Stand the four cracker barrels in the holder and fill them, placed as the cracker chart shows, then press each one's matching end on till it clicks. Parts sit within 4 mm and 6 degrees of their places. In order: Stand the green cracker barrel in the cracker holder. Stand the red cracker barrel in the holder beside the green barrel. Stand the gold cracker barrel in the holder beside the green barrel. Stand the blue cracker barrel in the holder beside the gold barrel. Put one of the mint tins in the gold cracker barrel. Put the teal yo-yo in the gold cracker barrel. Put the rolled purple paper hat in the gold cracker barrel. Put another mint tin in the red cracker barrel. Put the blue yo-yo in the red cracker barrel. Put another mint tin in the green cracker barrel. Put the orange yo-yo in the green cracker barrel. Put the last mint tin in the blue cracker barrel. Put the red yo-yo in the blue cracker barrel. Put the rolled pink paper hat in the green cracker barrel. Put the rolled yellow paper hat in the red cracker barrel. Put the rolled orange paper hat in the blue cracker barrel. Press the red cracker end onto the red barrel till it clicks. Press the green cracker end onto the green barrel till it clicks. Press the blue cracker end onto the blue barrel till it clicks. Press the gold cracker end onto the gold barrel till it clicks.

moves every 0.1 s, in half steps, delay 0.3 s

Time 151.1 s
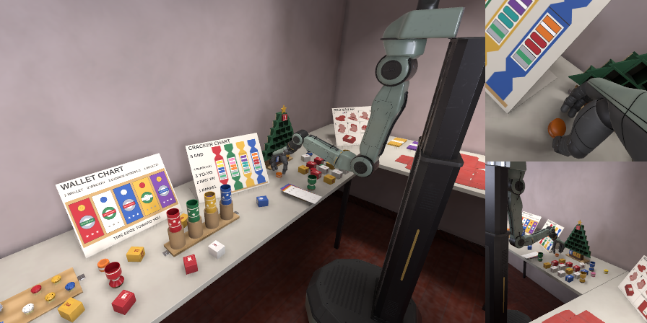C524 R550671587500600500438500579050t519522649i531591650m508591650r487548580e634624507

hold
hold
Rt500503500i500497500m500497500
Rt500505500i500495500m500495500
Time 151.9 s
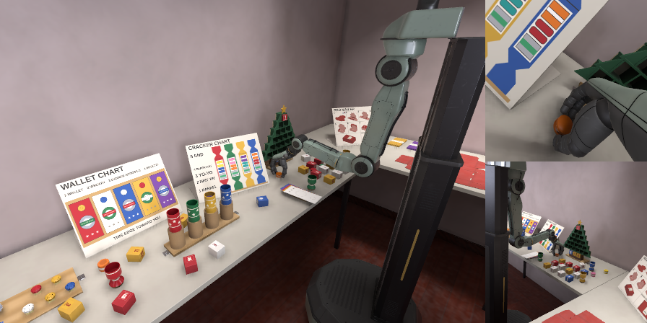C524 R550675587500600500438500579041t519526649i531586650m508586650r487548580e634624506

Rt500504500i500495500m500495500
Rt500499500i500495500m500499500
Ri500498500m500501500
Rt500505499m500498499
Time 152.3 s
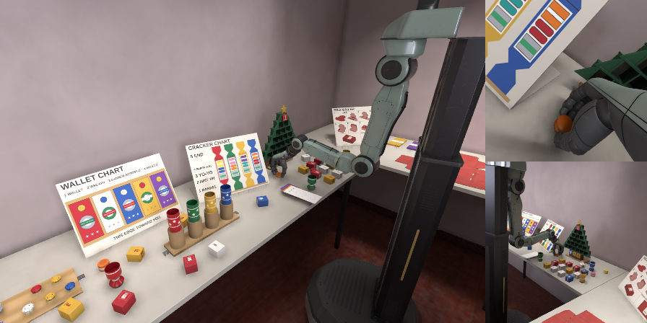C524 R550675587500600500438500579033t519529649i531580650m508581650r487548580e634624506

Rt501510498i499498499m500496498r500500497
Rt501508499i499499499m500496499r500500496
R500486500i499497499
R500462500t501507499r500500496
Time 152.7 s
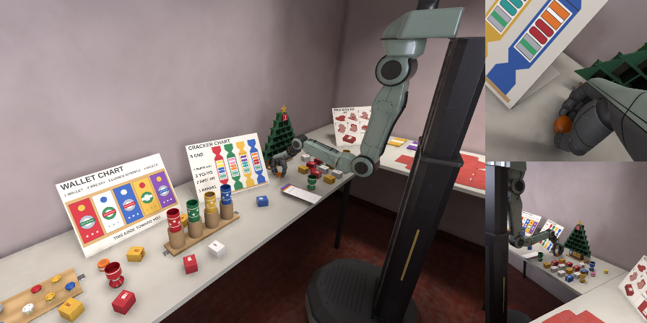C524 R550675587500600500438500579031t519529648i531579650m508581650r487548579e634624506

R497436496
R492416489500498500500t500508498r500500497
R485406476500496500500i500496499m500495498r500501497
R479404465500492498500t501509498r500501497
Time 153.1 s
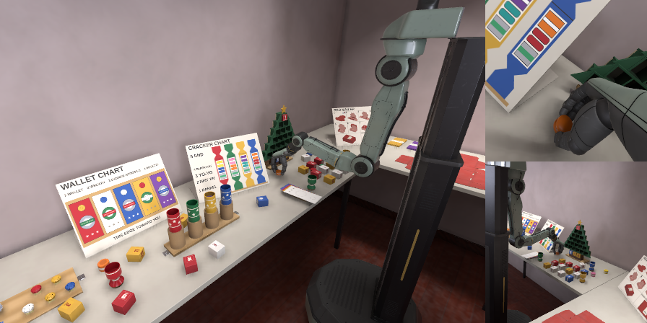C524 R549667586499600500438499579031t520530649i531580650m508580650r487548574e634624507

R470410453500490498500i499495499r500501497
R464418440498488498500t501510498r500501497
R460428431498486498500m499495499r500501498
R456438423498486500500r500502499
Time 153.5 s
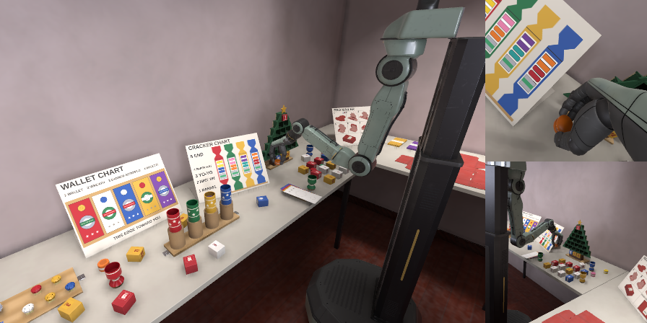C524 R545647579499600501434499575030t520530648i531579650m509580649r487549570e630623509

R451450418498484500500
R447458417500482498500
R442464416500482498500
R436470415498482500500
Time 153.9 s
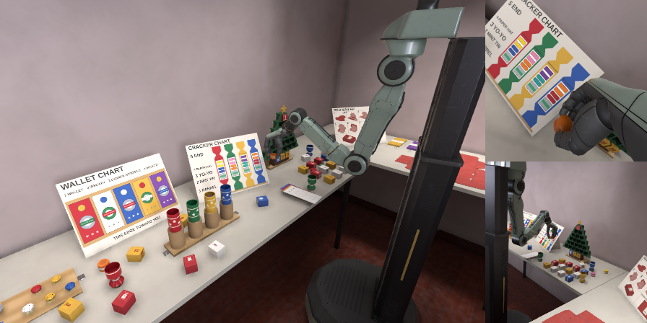C524 R535633563499600501427499568030t520530648i530579650m508580650r487551568e624622509

R433478418498484500500
R431484420498484500500
R427486421498484500500
R426488423498484500500
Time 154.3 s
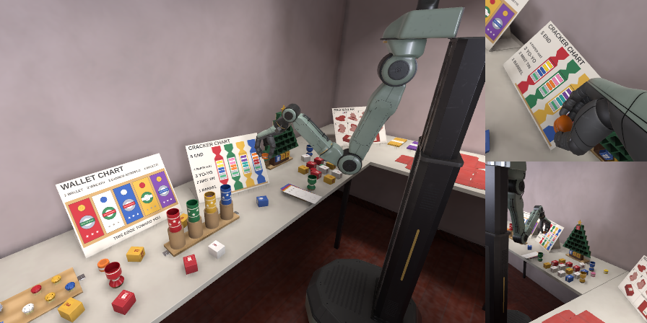C524 R522626545500600501419499558030t520530648i530579650m508580650r487552568e614620508

R424492423498486500500
R422494426498488502500t500509498
R424496423498488502500
R424498423498486502500
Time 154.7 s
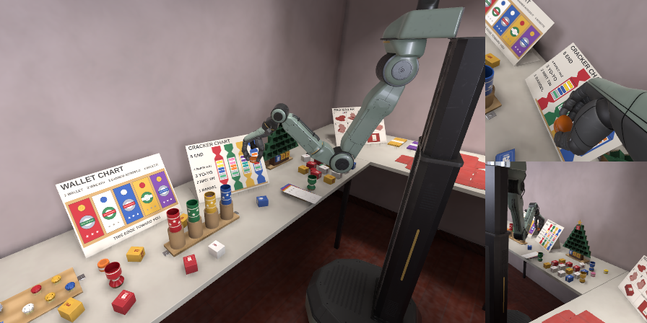C524 R505624528501600501412500548030t520530648i530579650m508580650r487552568e602616506

R424498423500488502500
R426498423500490500500
R425500421498488502500
R427500421498488502500
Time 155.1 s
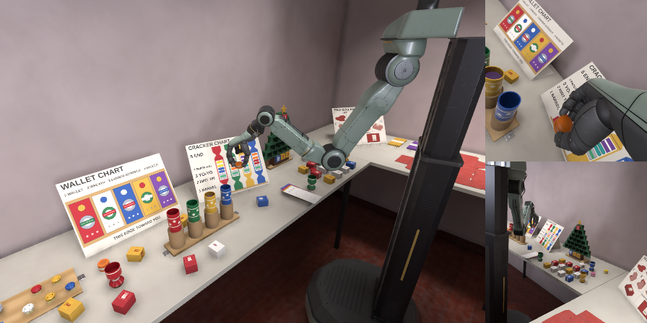C524 R488623511501600501408500540030t519530648i530579650m508580650r487552568e590610501

R431502420498490502500
R431502418498490502500
R432504416500490502500
R436504415500492502500
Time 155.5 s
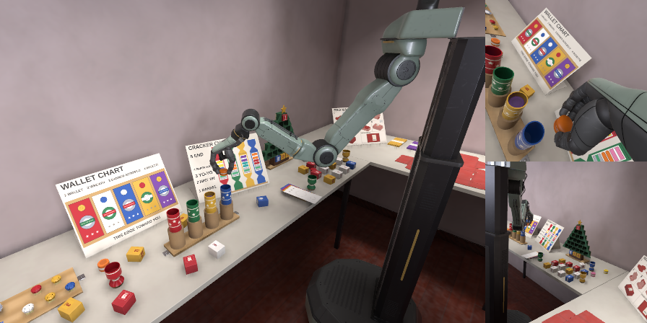C524 R471623493501600500405501532030t519530648i530579650m508580650r487552568e579602494

R440506414498492502500
R442508414499490504500
R449512420499492504500
R458516431498494502500
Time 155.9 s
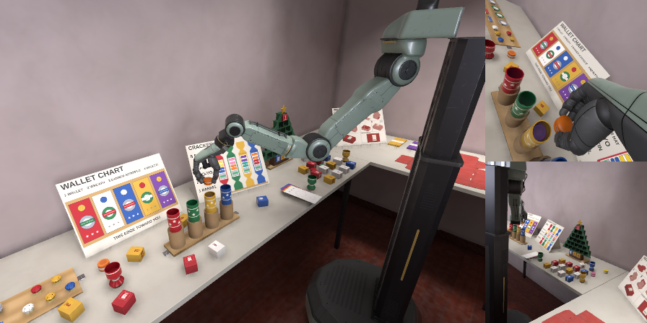C524 R457625475502600501403502526030t519530648i530579650m508580650r487552568e568591486

R470520451498496502500
R484526473t499509498i500496499r500500499
R494522489498498502500
R498510498
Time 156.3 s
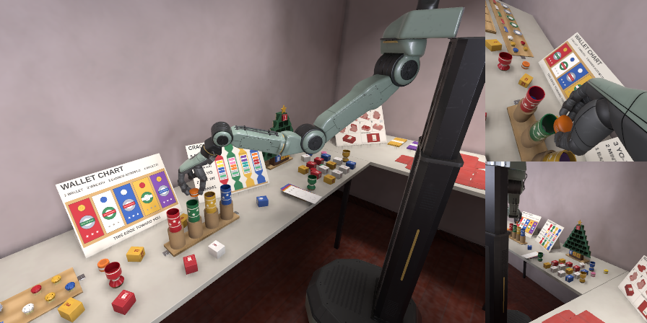C524 R447628460501600501402501521030t519530648i530579650m508580650r487552568e560580479

hold
hold
hold
hold
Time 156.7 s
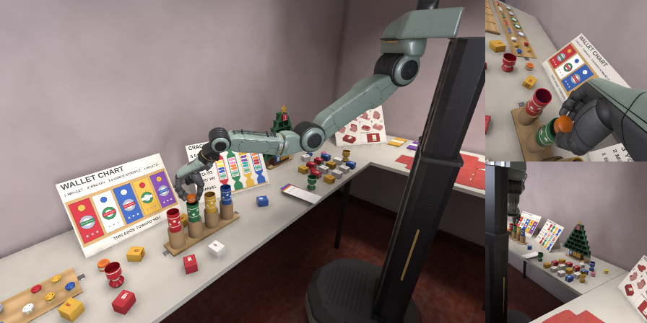C524 R446631458500600500402500520030t518530648i531579650m508580650r487552567e560580478

R500506500
R500512500
R502514500
R502514500
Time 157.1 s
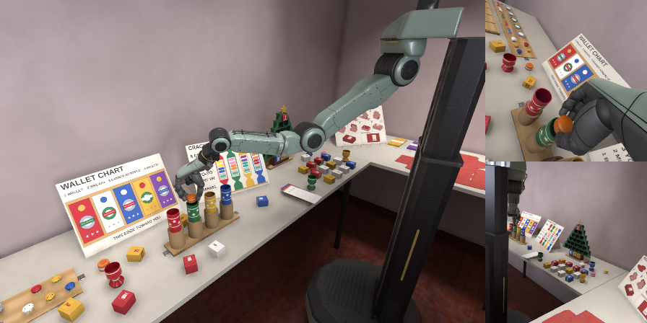C524 R446631458500600500402500520030t518530648i531579650m508580650r487552567e560580478

R500510500
Rt501509499m500495498
hold
hold
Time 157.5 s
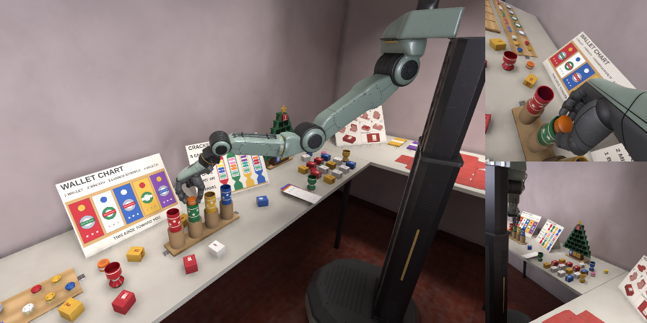C524 R446634458500600500402500520030t518530648i531579650m508580650r487552567e560580478

Rt501505499i500498500m500498500
Rt500500499i500501500m500500501
Rm500501500
Rt499500500i500501500m500501500
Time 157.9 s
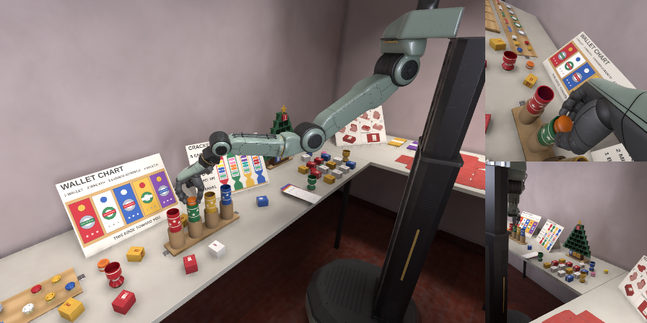C524 R446634458500600500402500520031t519529649i531579650m508580649r487552567e560580478

Rt500499500i500501500m500502500
Rt500499500i500502500
Rt500495500i500505500m500506500r500500501
Rt500493500i500509500m500512500r500498506
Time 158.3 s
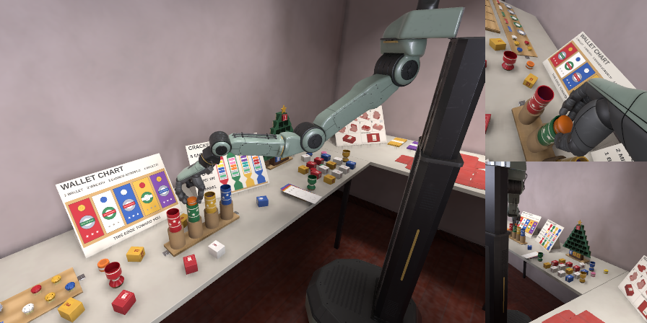C524 R446634458500600500402500520034t518528648i531580650m508581649r487552567e560580478

Rt501495500i500508500m500512500r500497508
Rt501498500m500505500r500497508
Rm500499500r500499506
Rr500500504
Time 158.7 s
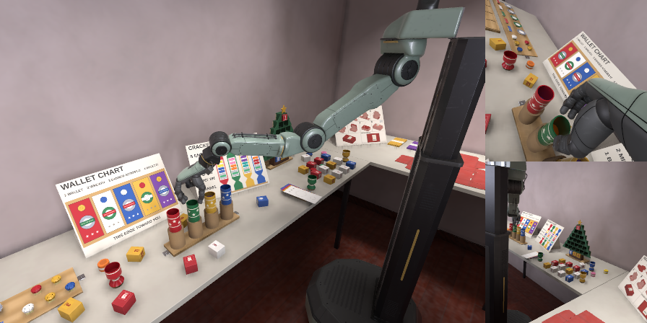C524 R446634458500600500402500520049t518522648i531589650m508592649r487549572e560580478

hold
Rr500500501
R505490505r500500501
R513474512500502502500
R527470523500504500500
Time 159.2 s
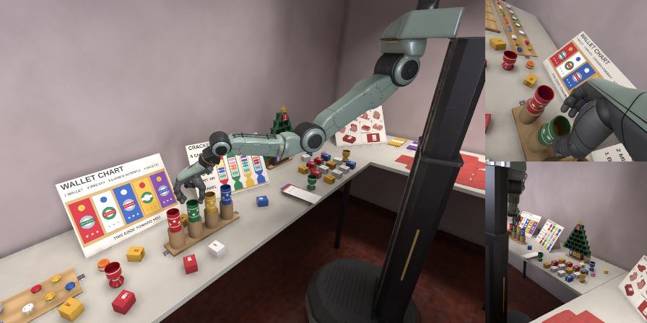C524 R446634458500600500402500520050t519521648i531590650m508591649r487548579e560580478

R542476538500504500500
R553482549500504500500
R562488555500506498500
R570492564502508498500
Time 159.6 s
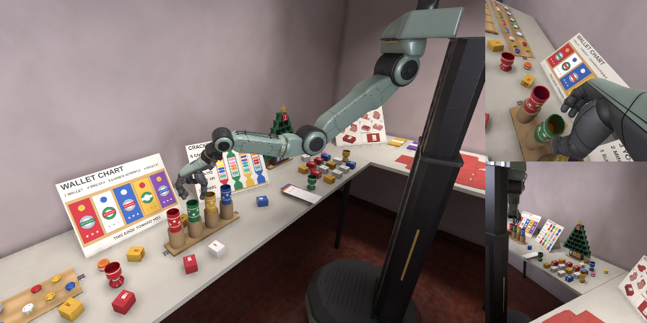C524 R450629462499600500402499522050t519521648i531590650m508591649r487548580e565588481

R575494569502508498500
R582494571500508498500
R582496575499508496500
R582498575501508496500
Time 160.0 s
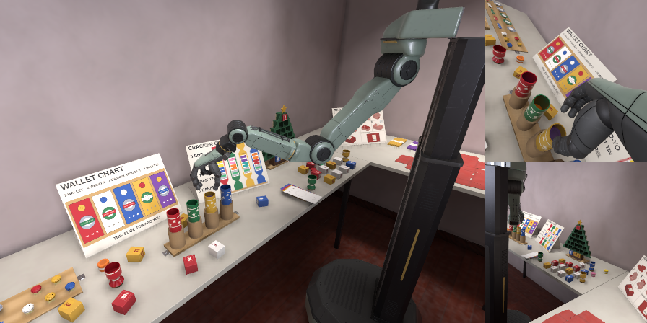C524 R465626474498600500404498527050t519521648i531590650m508591649r487548580e577600487

R582498575502508498500
R582500575502508498500
R582500575501508496500
R582500573499510496500
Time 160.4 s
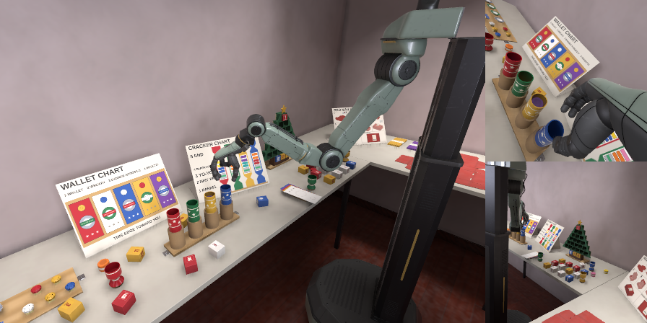C524 R483625490499600500405499532050t519521648i531590650m508591649r487548580e591611494

R582502573500510498500
R582504575502508498500
R582502575502508498500
R582502575502508498500
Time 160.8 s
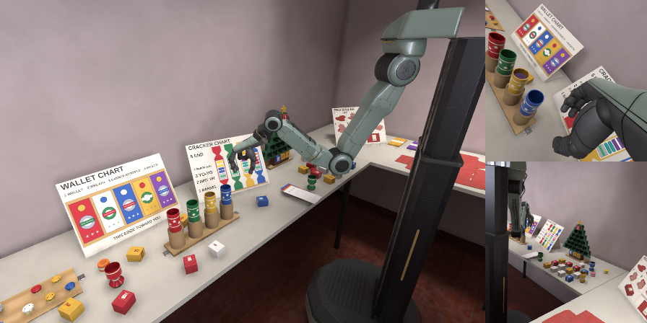C524 R501625506499600499408499539050t519521648i531590650m508591649r487548580e605617500

R582504575502508498500
R582504575500508498500
R582506573500510498500
R582506573502510498500
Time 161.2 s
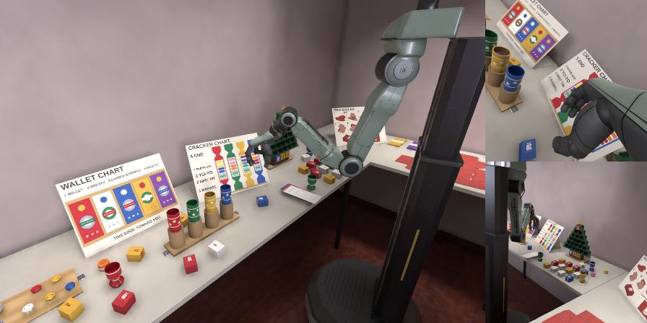C524 R520625522499600500410499544050t519521648i531590650m508591649r487548580e619621503

R582506573502508498500
R582508575502508498500
R582508575502508498500
R580508574502508498500
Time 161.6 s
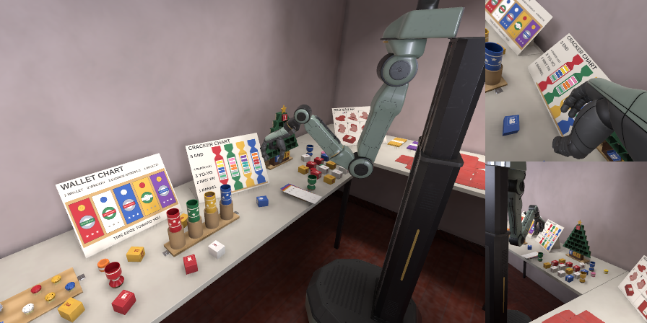C524 R538626538499600500413499550050t519521648i531590650m508591649r487548580e632624504

R580510574500510498500
R582512575500510498500
R580512574502508498500
R578512572502508498500
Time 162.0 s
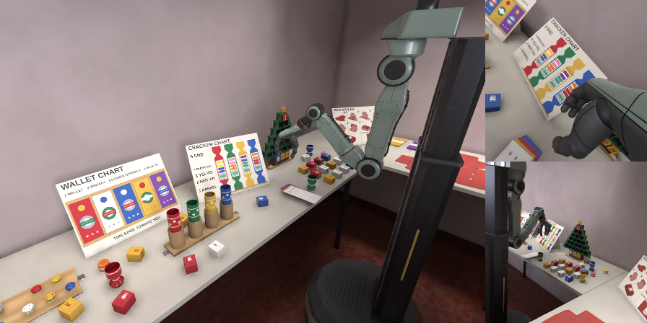C524 R557628554499600500417499555050t519521648i531590650m508591649r487548580e640624501

R578516572502510498500
R580518572502510500500
R580520572502508500500
R580524574502508498500
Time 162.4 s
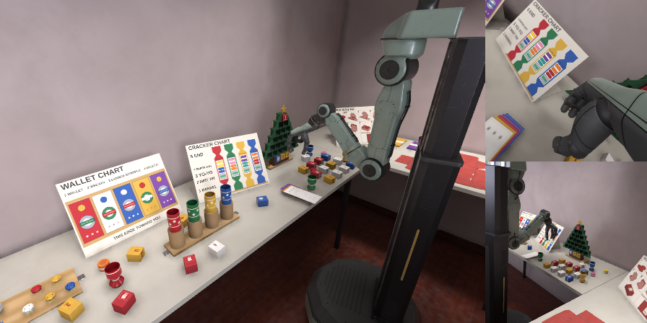C524 R575630570499600499420500560050t519521648i531590650m508591649r487548580e642624499

R580526574502508498500
R580530572502508498500
R578534572502508498500
R575538571502510498500
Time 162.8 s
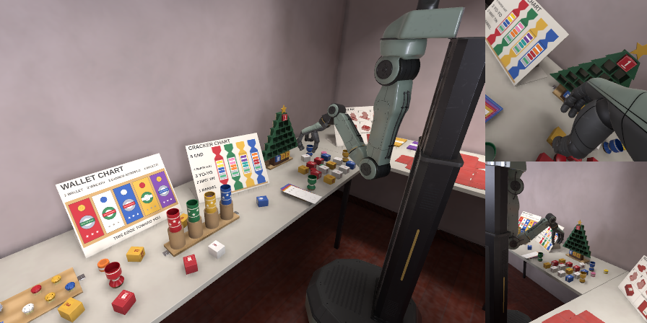C524 R593635586499600500424499565050t519521648i531590650m508591649r487548580e641624501

R573548567502508498500
R568558564502508498500
R557564552
R542566538502504498500
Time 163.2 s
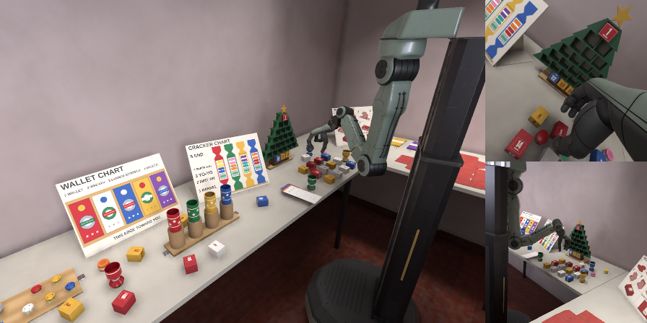C524 R610643601499600500428499570050t519521648i531590650m508591649r487548580e641624507

R525564526502504498500
R513554514
R505536505
R500516500
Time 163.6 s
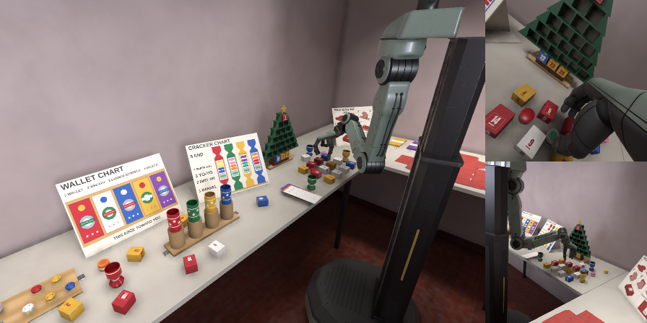C524 R622657611499600499431500572050t519521648i531590650m508591649r487548580e642624510

hold
hold
hold
R498486502
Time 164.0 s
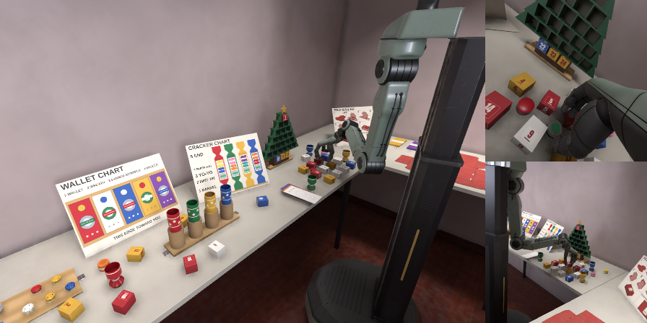C524 R623663612500600500431500573050t519521648i531590650m508591649r487548580e642624509

R499468504500502500500
R496456511
R494454520500504500500
R491466528498506500500
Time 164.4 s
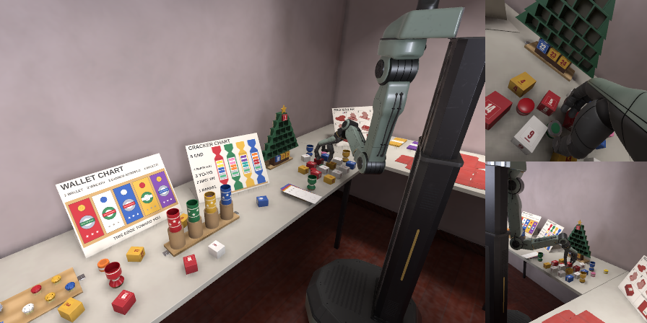C524 R623661612500600500431500573050t519521648i531590650m508591649r487548580e642624510

R490480533498506500500
R492490522
R497498507
R500500500
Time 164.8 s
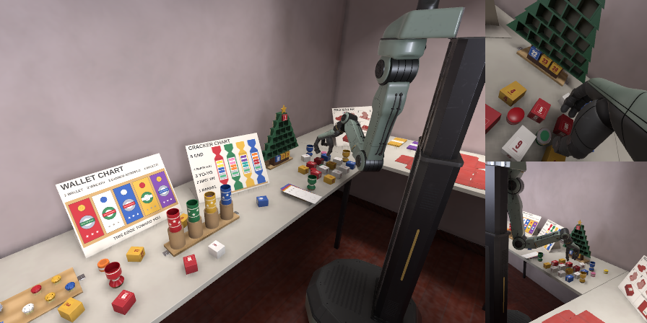C524 R621653617500600500434500575050t519521648i531590650m508591649r487548580e642623517

hold
B499500501
B492500505
B480500513
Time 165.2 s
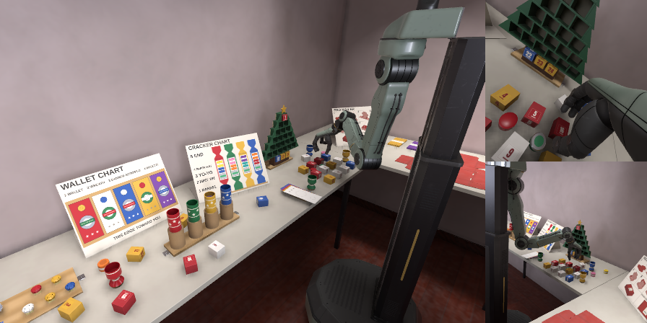C524 R621652619500600500435500576050t519521648i531590650m508591649r487548580e642622518

B467499523
R505496495 B457499530
B451499532
B450498534
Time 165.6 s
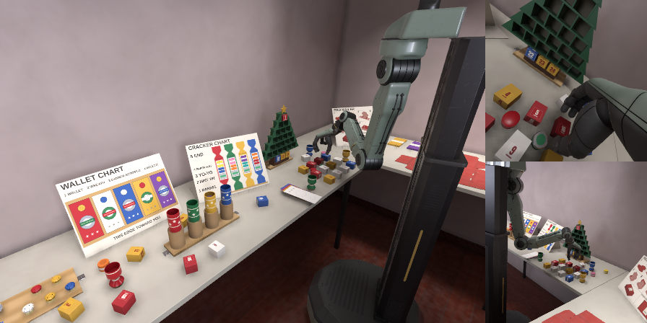C524 R621653616500600499433501574050t519521648i531590650m508591649r487548580e648622513

B454498533
B462499525
B473499516
B486500509
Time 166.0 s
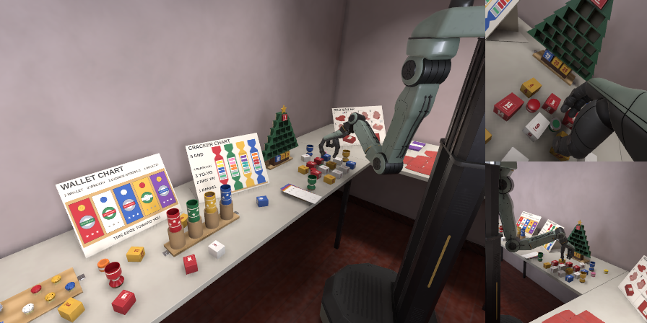C524 R628652600500600500425500567050t519521648i531590650m508591649r487548580e664622502

R496502503
hold
hold
hold
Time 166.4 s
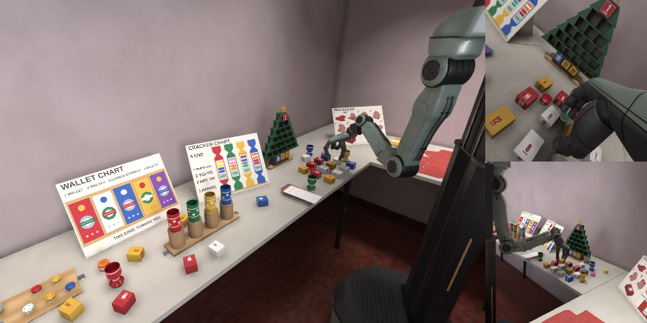C524 R632652594500600500423500563050t519521648i531590650m508591649r487548580e670622498

hold
hold
hold
hold
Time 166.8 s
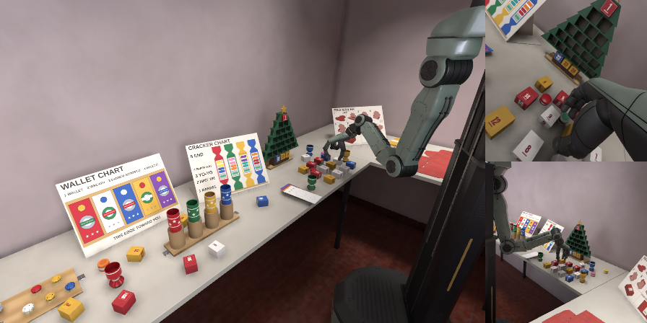C524 R632652595500600500423500563050t519521648i531590650m508591649r487548580e670622499

hold
R491500518500504500500
R479502539500508500500
R467510560500512500500
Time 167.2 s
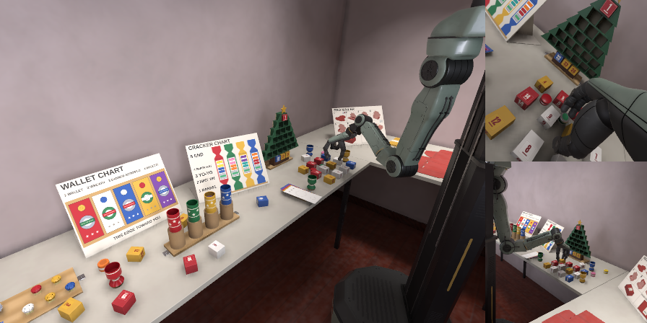C524 R631652595500600500423500563050t519521648i531590650m508591649r487548580e670622499

R461520569500514500500
R467532558502512500500
R476540542502508500500
R486540523502506502500
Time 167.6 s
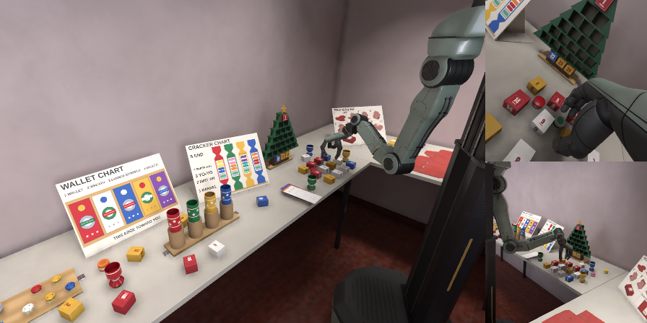C524 R626654605500600499427501569050t519521648i531590650m508591649r487548580e667620508

R496534509
R500520502
R500508500
hold
